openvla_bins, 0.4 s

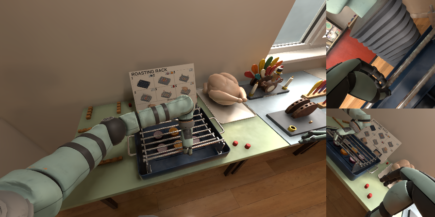R 469 136 385, -16 72 68, -41 -68 61, 80, tips 12 -7 104, 17 85 105, 3 85 106. L 97 185 574, 4 73 69, -17 -67 72, 5, tips 13 -30 105, 18 -48 103, 3 -47 103. Base. Head 16 37. Camera 629, -3 -73 -68

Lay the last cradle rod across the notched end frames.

128 128 128 128 128 128 252 128 128 128 128 128 128 128 128 128 128 134 133 128 128 128 0 128 128 128 128 128 128 128 128 128 128 128 128 128 128
